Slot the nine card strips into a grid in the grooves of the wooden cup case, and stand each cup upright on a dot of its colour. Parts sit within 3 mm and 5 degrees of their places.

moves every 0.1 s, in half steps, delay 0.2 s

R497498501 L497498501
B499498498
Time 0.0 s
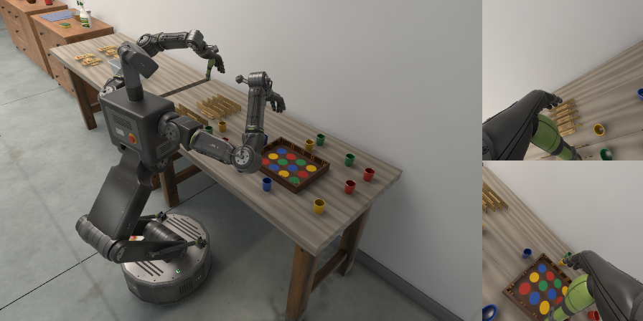C538 R527680559501600501560499580096t515488623i521606624m504606625r487607622l472604602e503682484 L466670637500600500440500420096t515512623i521394624m504394625r487393622l472396602e385640654

B497491491
R498498496 L498498496 B494482482
B491474473
B487466465
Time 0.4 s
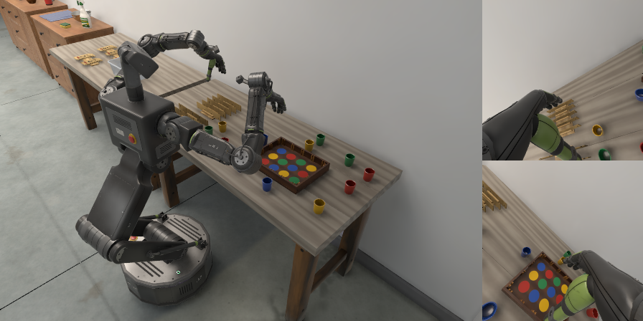C538 R528679554501600500562500578096t515488623i521606624m504606625r487607622l472604602e503682478 L470671633500600499438500422096t515512623i521394624m504394625r487393622l472396602e390640651

B484459459
B482454453
B481451448
B479448445
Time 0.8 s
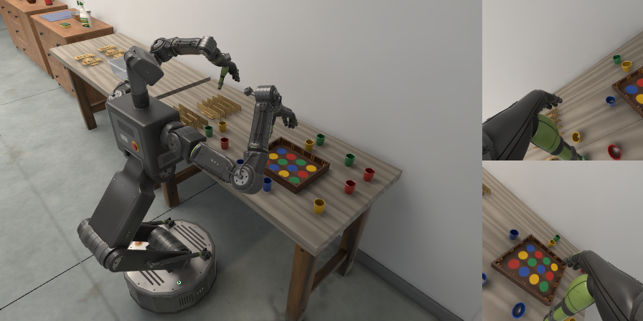C538 R537680519501600500571499570096t515488623i521606624m504606625r487607622l472604602e502682448 L489670605500600500429500430096t515512623i521394624m504394625r487393622l472396602e412640634

B478446444
B478445444
B479447445
B481450447
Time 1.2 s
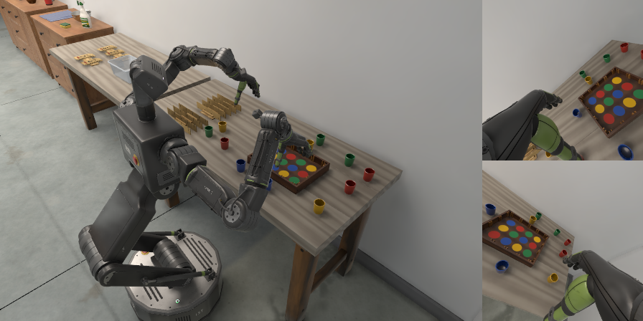C538 R541680472501600500582499557096t515488623i521606624m504606625r487607622l472604602e495682408 L509670565500600500418500443096t515512623i521394624m504394625r487393622l472396602e437640607

B482454452
B484458457
B487465464
B490472471
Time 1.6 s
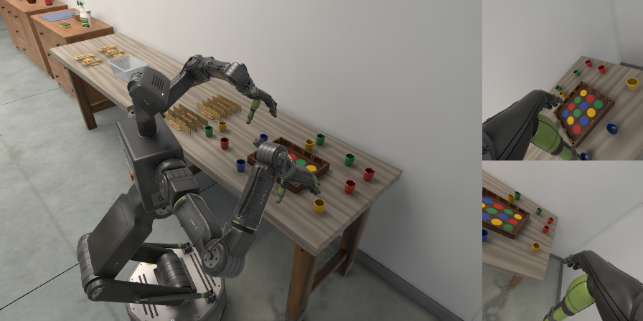C538 R539680431501600500590499544096t515488623i521606624m504606625r487607622l472604602e484681375 L520670528500600500410500456096t515512623i521394624m504394625r487393622l472396602e455640580

B493480480
B496489488
hold
hold
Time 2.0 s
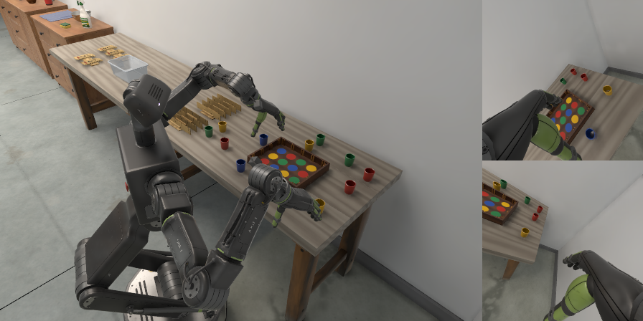C538 R535680412501600500593499538096t515488623i521606624m504606625r487607622l472604602e477681360 L524670510500600500407500462096t515512623i521394624m504394625r487393622l472396602e462640567

hold
hold
hold
hold
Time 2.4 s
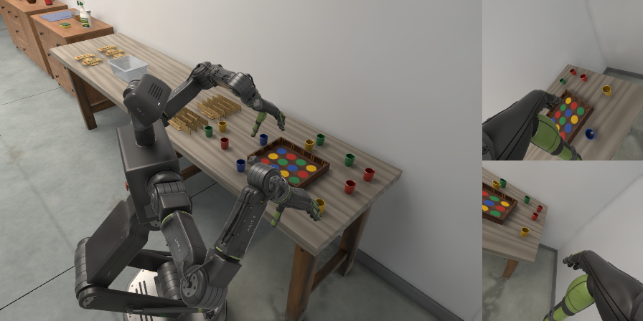C538 R535680414501600500593499538096t515488623i521606624m504606625r487607622l472604602e476682361 L524670511500600500407500462096t515512623i521394624m504394625r487393622l472396602e463640567

hold
hold
hold
hold
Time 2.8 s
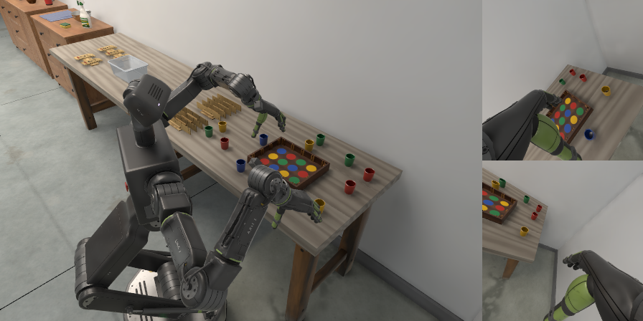C538 R535680413501600500593499538096t515488623i521606624m504606625r487607622l472604602e476682361 L524670510500600500407500462096t515512623i521394624m504394625r487393622l472396602e463640567

R498498500 Li501500500r500516501l500505502
Li502500500m501500500r500544493l502529507
L498498500i502500500m502500500r502562465l506558491
Lr503548448l507558463
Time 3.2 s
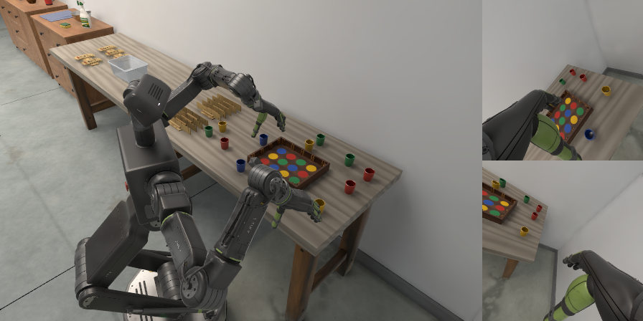C538 R535680413501600500593499538096t515488623i521606624m504606625r487607622l472604602e476682361 L524670511500600500407500462096t515512623i522395624m504394625r487413622l472405606e463640567

Lr502520457l505533455
Lr501503481l501507467
Ll500499487
L496498502t500497501i501504501m500504500r500500496l500500495
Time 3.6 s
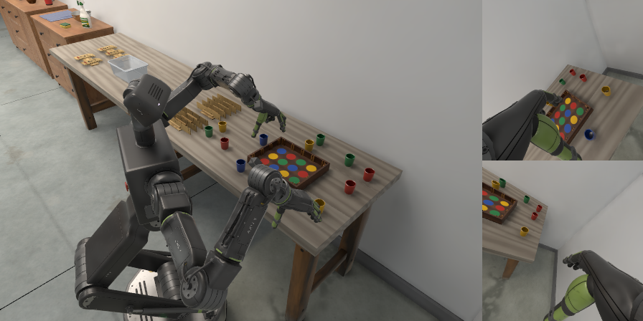C538 R535680413501600500593499538096t515488623i521606624m504606625r487607622l472604602e476682361 L524670510500600500407500462096t515512623i523394624m506394625r490459571l479461565e463640567

L492500510t500488501i501515501m500512500
L486504520m500512500
L474508540500498500500t500487500i500511500m500512500
L463514560500496500500t500489500i500511500m500512500r500500499
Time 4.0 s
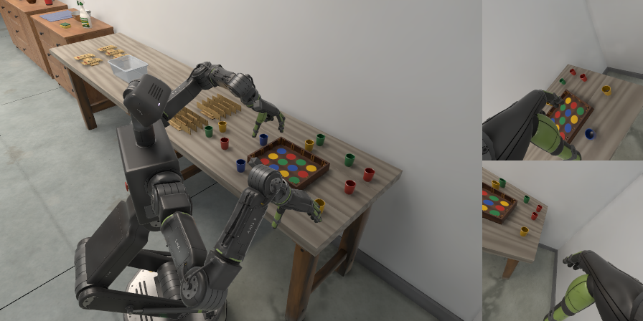C538 R535680413501600500593499538096t515488623i521606624m504606625r487607622l472604602e476682361 L523671512500600500407500462082t515502625i524408626m506404625r490460567l478461560e462641569

L453518576500494500500t500487500i500512500m500512500
L447522587500494500500t500486500i500511500m500512500
L445524591500496500500t500489500i500510500m500512500e439522577
L447524593500496500500t500491500i500505500m500505500
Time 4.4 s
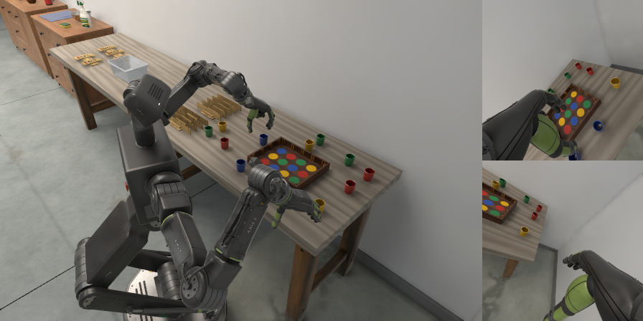C538 R535680413501600500593499538096t515488623i521606624m504606625r487607622l472604602e476682361 L514675528500600500409500459053t515488624i524421626m506418625r490460566l478461560e454645584

L449524593500494502500t500498500i500504500m500505500
L451526591500494502500t500498500
R498498500 L453526592500494500500i500503500
L453526594500494500500i500501500e415536551
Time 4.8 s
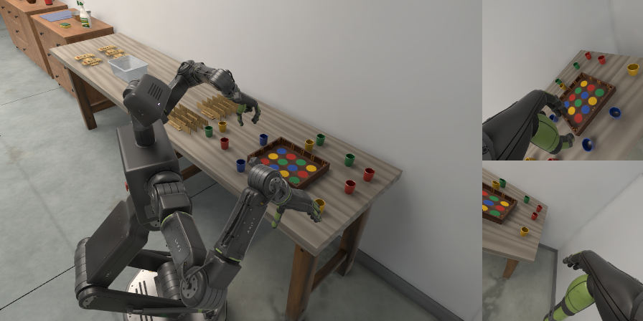C538 R535680413501600500593499538096t515488623i521606624m504606625r487607622l472604602e476682361 L503681548500600500411500455039t515481624i524427626m506426625r490460566l478461560e438652599

L457528594500494502500t500495499i499503499m500503499e414536543
L459530594500494502500t500499500i500499500m501501500e416540535
L463532596500494500500i500499500e414544529
L467534598502494500500e416540521
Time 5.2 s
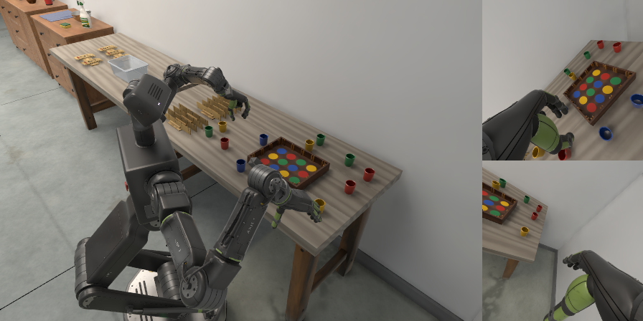C538 R535680413501600500593499538096t515488623i521606624m504606625r487607622l472604602e476682360 L494688569500600499413499451034t515478624i523429625m506429625r490460566l478461560e419661609

L463536594502494500500
L457536590500492500500
L449538587500492500500
L445538585500492500500
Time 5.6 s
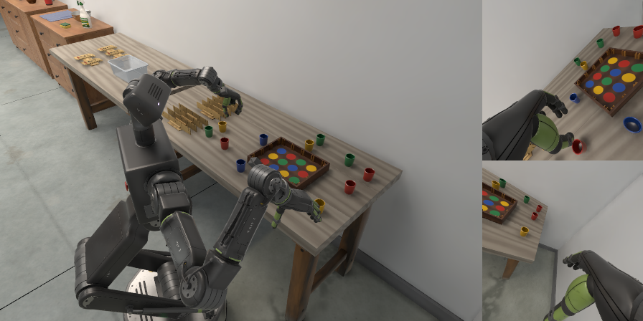C538 R535680413501600500593499538096t515488623i521606624m504606625r487607622l472604602e476682361 L486696590500600500415500447036t515479624i524428625m507428625r490460566l478461560e400670613

L439538579500494500500
L437536577500494500500
L435534577500494500500
L435534577500494500500
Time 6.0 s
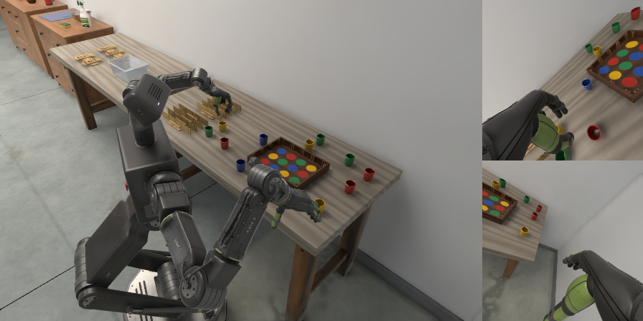C538 R535680413501600500593499538096t515488623i521606624m504606625r487607622l472604602e476682361 L473704608500600500418499443036t515479624i524428625m507428625r490460566l478461560e381677611

L435532577502494500500
L437530581502494500500
L439528583500496500500e452516472
L441528583500496500500e460518474
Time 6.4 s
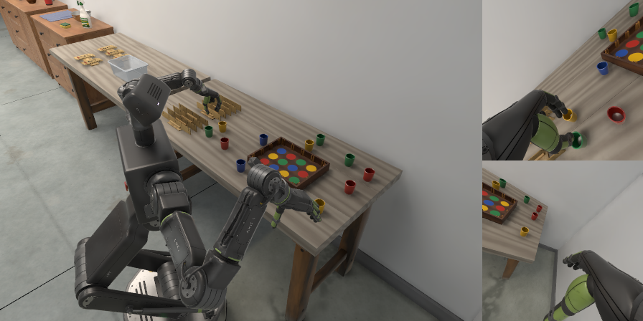C538 R535680413501600500593499538096t515488623i521606624m504606625r487607622l472604602e476682361 L458711625500600500421500439036t515479624i524428625m507428625r490460566l478461560e365681604

L443526585500496498500e470510480
L443524585500496500500e478508484
L441526585500496500500
L443522587502496500500
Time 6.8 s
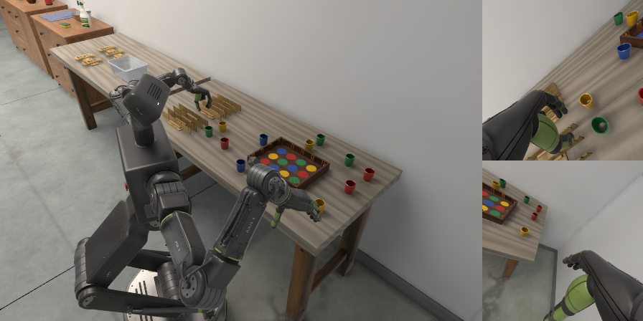C538 R535680413501600500593499538096t515488623i521606624m504606625r487607622l472604602e476682361 L445718644500600499422500437036t515479624i524428625m507428625r490460566l478461560e358684600

L443522587502496500500
L445524587500496500500
L443524587500496500500
L445522585502496500500
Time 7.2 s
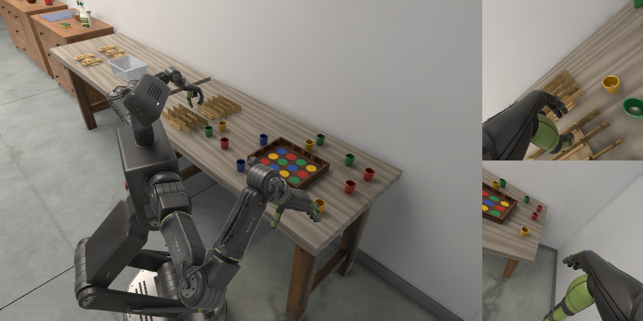C538 R535680413501600500593499538096t515488623i521606624m504606625r487607622l472604602e476682361 L432723663500600499424500435036t515479624i524428625m507428625r490460566l478461560e357683599

L449522577502496500500
L457524566
L472524544
L488522520
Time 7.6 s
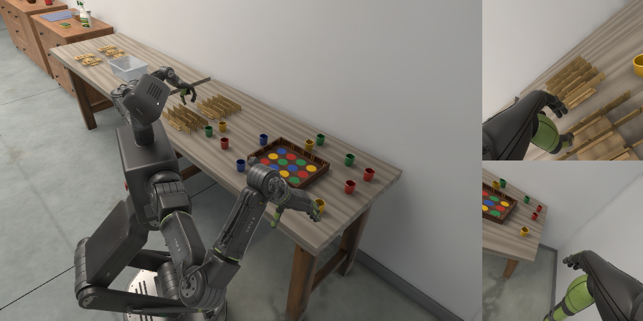C538 R535680413501600500593499538096t515488623i521606624m504606625r487607622l472604602e476682361 L421729680501600500426500433036t515479624i524428625m507428625r490460566l478461560e362683603

L496514506
hold
L502498498500498500500
L502498498
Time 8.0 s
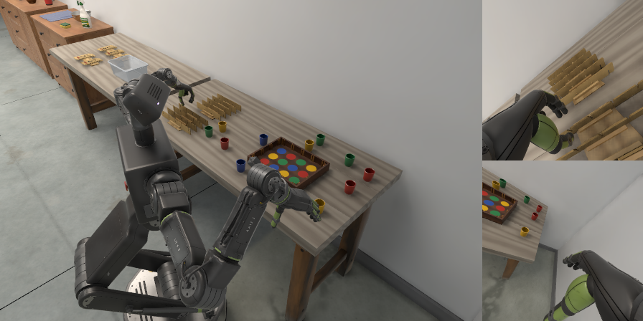C538 R535680413501600500593499538096t515488623i521606624m504606625r487607622l472604602e476682361 L419732683500600500426500433036t515479624i524428625m507428625r490460566l478461560e363682603

hold
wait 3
L504496498
hold
hold
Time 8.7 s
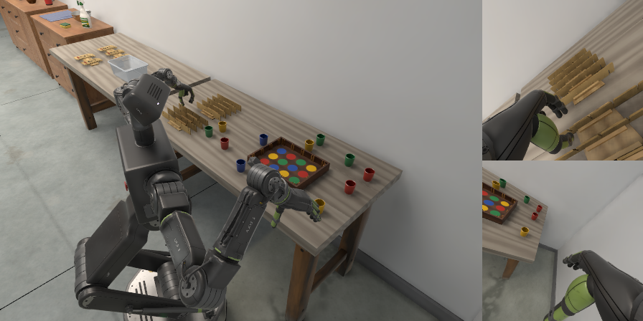C538 R535680413501600500593499538096t515488623i521606624m504606625r487607622l472604602e476682361 L420732683500600500426500432036t515479624i524428625m507428625r490460566l478461560e363682603

L506510494t500496500i500504500m500504500
L508522490500502502500t500495500i500505500m500505500
L508536486t500495500i500505500m500505500
L510546486t500495500i500505500m500505500e498510498
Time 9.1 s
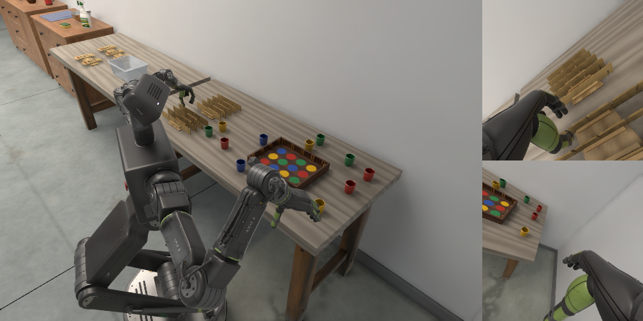C538 R535680413501600500593499538096t515488623i521606624m504606625r487607622l472604602e476682361 L420734682500600500426500433030t515476624i524431625m507431625r490460566l478461560e363682603

L508542490t500496500i500505500m500505500
L504528496t500496500i500505500m500505500
L502514498t500496500i500505500m500505500
Lt500496500i500505500m500505500
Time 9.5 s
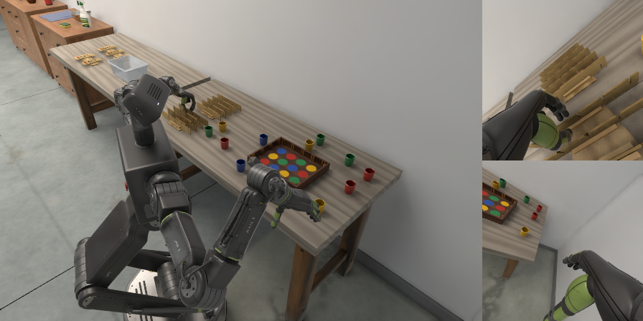C538 R535680413501600500593499538096t515488623i521606624m504606625r487607622l472604602e476682361 L422743680500600500426500433019t515471624i524437625m507437625r490460566l478461560e362684603

Lt500496500i500505500m500505500
L500498498t500495500i500506500m500506500
Lt500495500i500506500m500506500
Lt500495500i500506500m500506500
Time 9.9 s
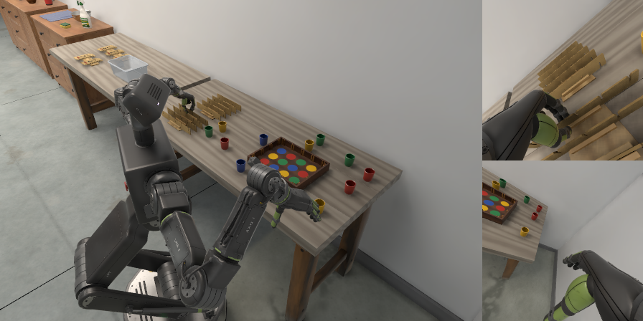C538 R535680413501600500593499538096t515488623i521606624m504606625r487607622l472604602e476682361 L422744680500600500426500433008t515466624i524443626m507443626r490460566l478461560e362684603

Lt499495500i500501499m499501499
Lt499495500
Lt500497499i499504499m499504499
Lt501492496i498509498m500508497r500500498l501499498
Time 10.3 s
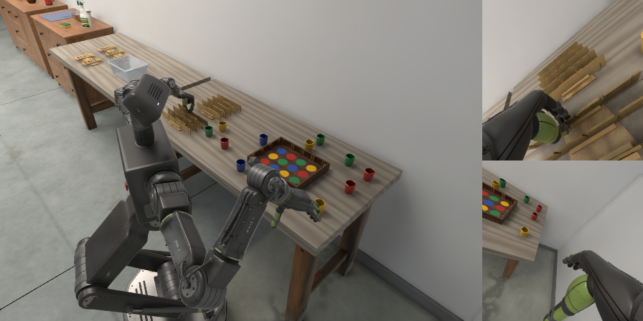C538 R535680413501600500593499538096t515488623i521606624m504606625r487607622l472604602e476682360 L422744680500600500426500433001t515461625i524445626m506445626r490460566l478461560e362684603

Lt502486494i497512496m499511495r500500497
L500500500t502484494i497512496m499511495r500500497l501499497
Lt502484494i497510496r500500497
L498498498m500509496r500500497l501500498
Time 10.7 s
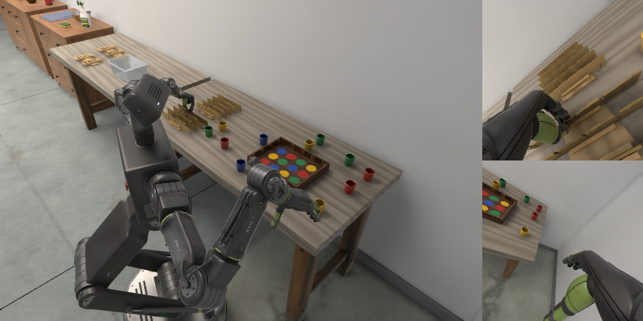C538 R535680413501600500593499538096t515488623i521606624m504606625r487607622l472604602e476682360 L422744680500600500426500433000t515461624i524448626m506448625r490460564l479460557e363684603

L498492498r500500497l500500498
L498482498r500500497l500500498
L498470498
L500458498t502483493r500499497l500499498
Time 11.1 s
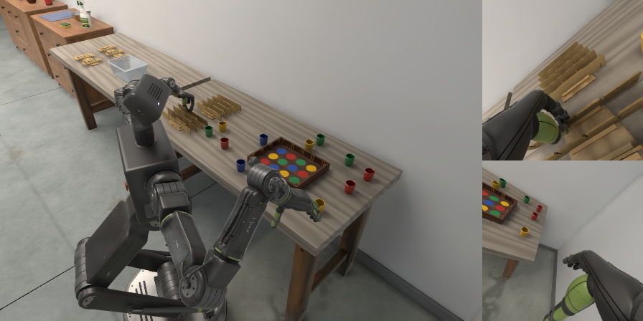C538 R535680413501600500593499538096t515488623i521606624m504606625r487607622l472604602e476682361 L422742680500600500426500433000t515461624i523448626m507448626r490460560l479460555e362684603

L502446498
L502440498
L502452500t502484494r500499498l500499498
L502470500
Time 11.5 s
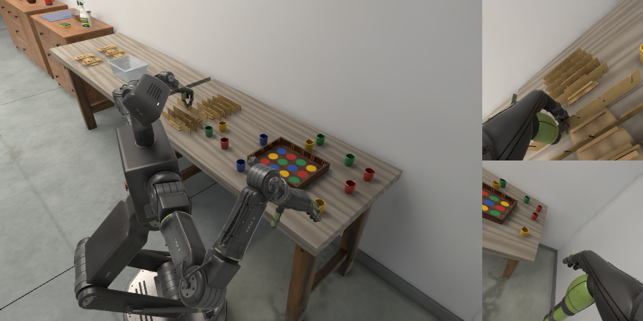C538 R535680413501600500593499538096t515488623i521606624m504606625r487607622l472604602e476682361 L421732680500600500426500433000t515461624i523448626m507448626r490459558l478459553e361683602

L502486500
Lr499499499
hold
hold
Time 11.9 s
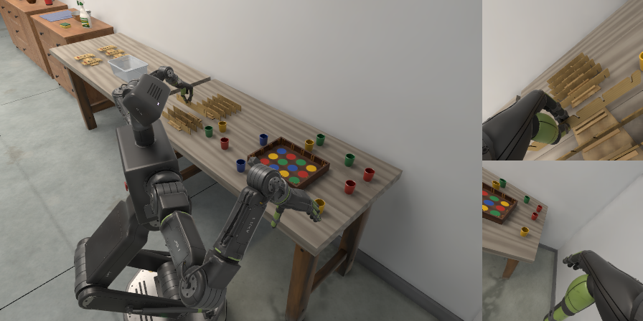C538 R535680413501600500593499538096t515488623i521606624m504606625r487607622l472604602e476682361 L422728680500600500426500433000t515461624i523448626m507448626r490458556l478458551e362683602

L512496492
L526494484
L546492472
L564492457502500500500
L579490447
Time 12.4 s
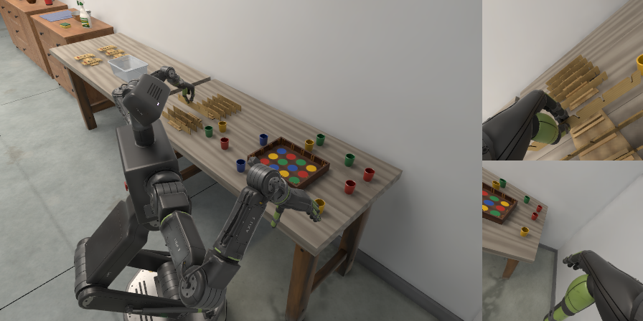C538 R535680413501600500593499538096t515488623i521606624m504606625r487607622l472604602e476682361 L427727677500600500426500433000t515461624i523448626m507448626r490457556l478458551e362683603

L587490441
L591490439
L591490439
L591490441502500498500
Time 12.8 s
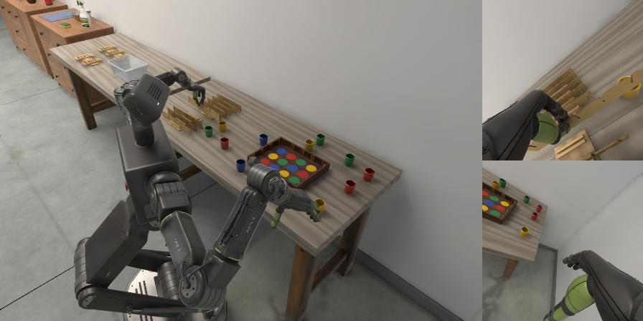C538 R535680413501600500593499538096t515488623i521606624m504606625r487607622l472604602e476682361 L445725664500600501426500433000t515461624i523448626m507448626r490457556l478458551e365681604

L591490441
L591492439
L591492441
L591494441502500500500
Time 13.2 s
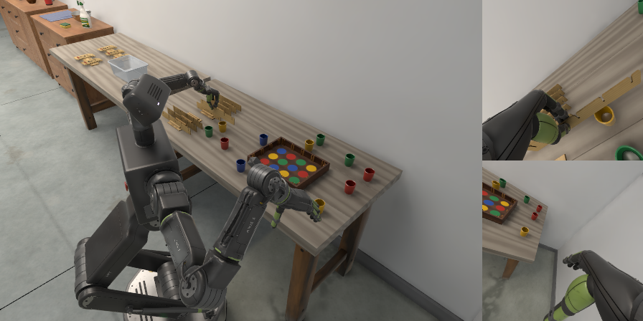C538 R535680413501600500593499538096t515488623i521606624m504606625r487607622l472604602e476682361 L465724651501600502426502433000t515461624i523448626m507448626r490457556l478458551e374680609

Re500500498 L591496441e568486519
L591496441502500498500e576484513
L591496439i499508497r500499500e576484511
L589500439
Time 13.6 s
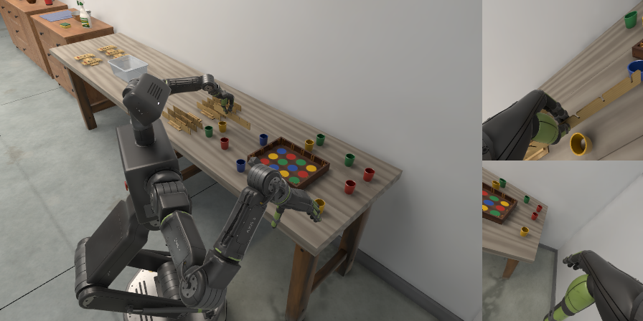C538 R535680413501600500593499538096t515488623i521606624m504606625r487607622l472604602e476682361 L485723638501600503426503433000t515461624i523448626m507448626r490457556l478458551e390677613

L589498441502500500500
L589502441
L589502441502500498500
L589502441
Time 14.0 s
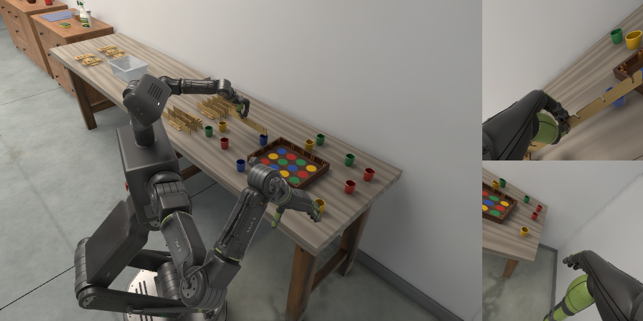C538 R535680413501600500593499538096t515488623i521606624m504606625r487607622l472604602e476682361 L505723624501600504426504433000t515461624i524448626m507448626r490457556l478458551e409675613

L589504441
L589504439502498498500e596494471
L589504439e596492463
L587502441e592496457
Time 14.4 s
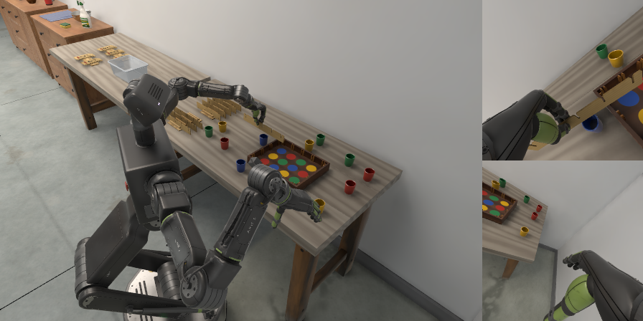C538 R535680413501600500593499538096t515488623i521606624m504606625r487607622l472604602e476682361 L525725611502600505426505433000t515461624i525448626m507448626r490457556l478458551e430675609

L587504441e591500449
L587504441502500498500
L585506441
L579506447
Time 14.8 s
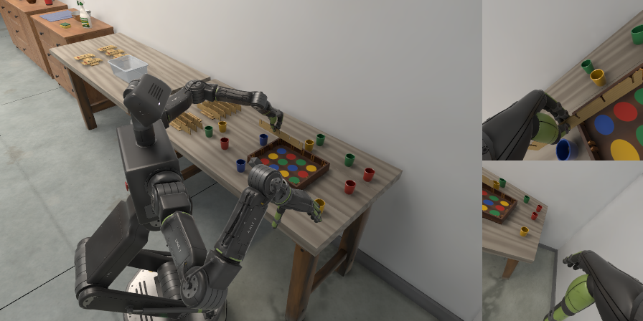C538 R535680413501600500593499538096t515488623i521606624m504606625r487607622l472604602e476682361 L545726598502600506426506432000t515461624i525448626m507448626r490457556l478458551e451674597

L568504453
L546502468
L526498482
L510498494
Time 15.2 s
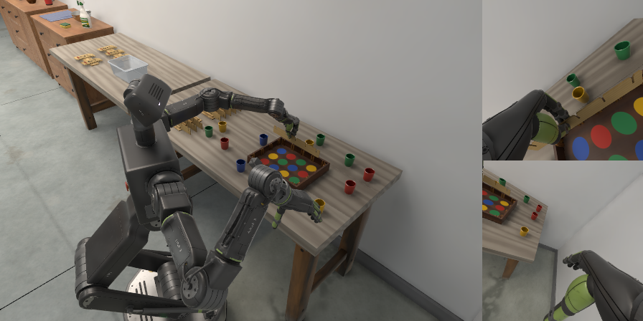C538 R536680413501600500593499538096t515488623i521606624m504606625r487607622l472604602e476682361 L560727587502600506426506433000t515461624i525448626m507448626r490457556l478458551e465677583

hold
hold
hold
hold
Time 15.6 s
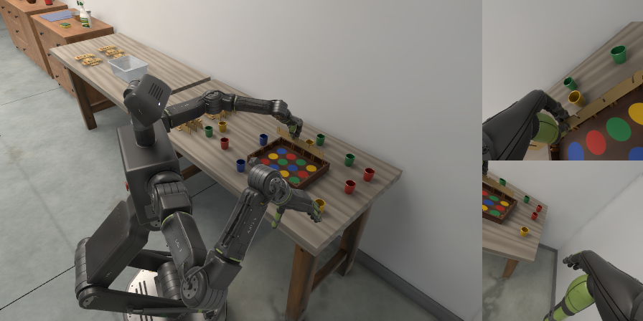C538 R535680413501600500593499538096t515488623i521606624m504606625r487607622l472604602e476682361 L562727586503600506426506433000t515461624i525448626m507448626r490457556l478458551e466677582

hold
hold
L494496504
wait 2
L498498500
hold
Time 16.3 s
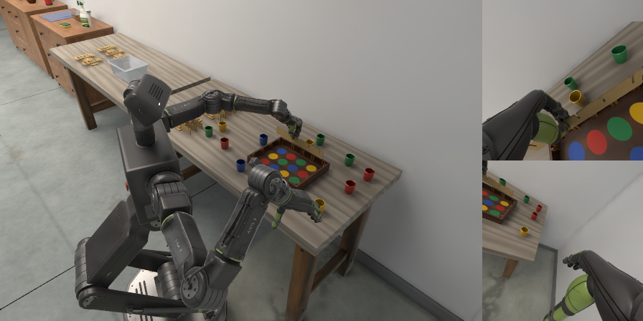C538 R535680413501600500593499538096t515488623i521606624m504606625r487607622l472604602e476682361 L562727587503600506426506433000t515461624i525448626m507448626r490457556l478458551e466677582

L500500498
L502502496502500500500
L506506492
L512512486504500500500
L514516486504500498500
